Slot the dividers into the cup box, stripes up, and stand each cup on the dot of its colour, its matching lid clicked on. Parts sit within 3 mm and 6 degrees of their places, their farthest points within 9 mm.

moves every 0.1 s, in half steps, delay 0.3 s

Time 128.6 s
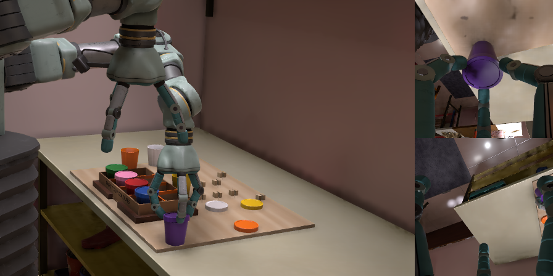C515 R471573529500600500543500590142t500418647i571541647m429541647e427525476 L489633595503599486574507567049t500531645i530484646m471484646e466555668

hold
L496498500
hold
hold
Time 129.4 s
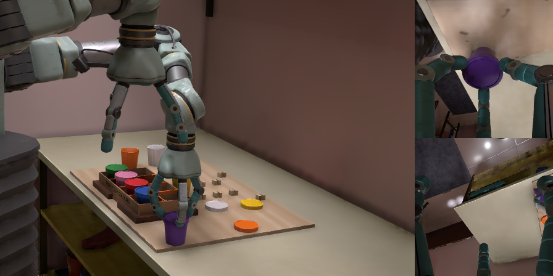C515 R471573529500600500543500590142t500418647i571541647m429541647e427525476 L489633595500600500574500567049t500531645i530484646m471484646e472552659

L498516500
L498524500
L496526500
L496530500
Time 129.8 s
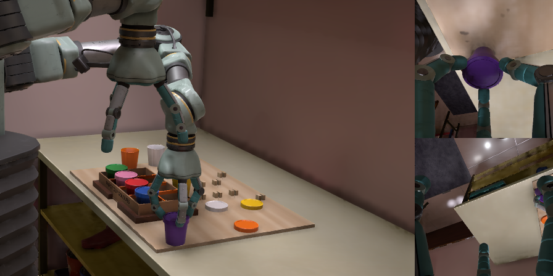C515 R471573529500600500543500590142t500418647i571541647m429541647e427525476 L489634595500600500574500567049t500531645i530484646m472483646e472552659

L496530500i466519482m533519482
hold
hold
hold
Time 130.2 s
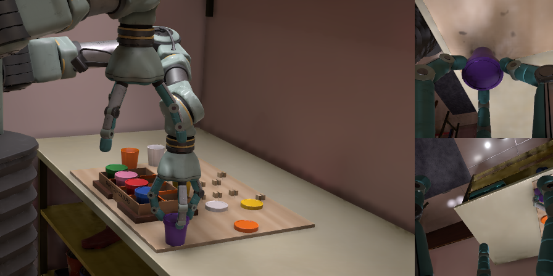C515 R471573529500600500543500590142t500418647i571541647m429541647e427525476 L489635594501600500574500567049t500531645i530484645m472484645e472553659

L496508504
L496484506
L494444514
L489402528e469456537
L478368561
